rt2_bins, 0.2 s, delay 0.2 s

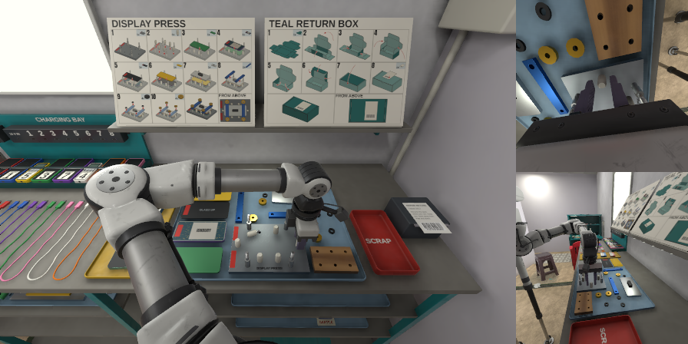R 602 -118 47, 0 0 -100, -100 0 0, 29. Base. Head 0 38. Camera 256 0 563, 79 0 -62, 0 -100 0

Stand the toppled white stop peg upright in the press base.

0 137 155 131 128 128 128 189 128 128 128 128 128
